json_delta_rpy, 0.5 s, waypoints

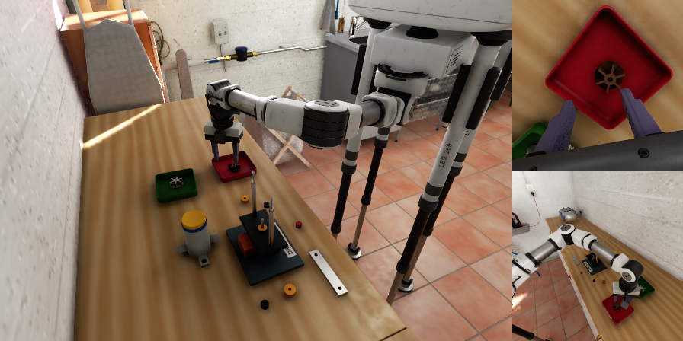R 579 -369 984, 0 0 -100, -52 86 0, 56. Base. Camera 1114 306 1561, -57 -57 -60, -70 72 -2

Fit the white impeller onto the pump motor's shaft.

{"arm": {"position": {"x": 154.1, "y": -71.7, "z": -8.5}, "rotation": {"roll": 0.4, "pitch": -0.1, "yaw": -12.8}}, "base": {"forward": 0.0, "left": 0.1, "turn_left": 0.0}}
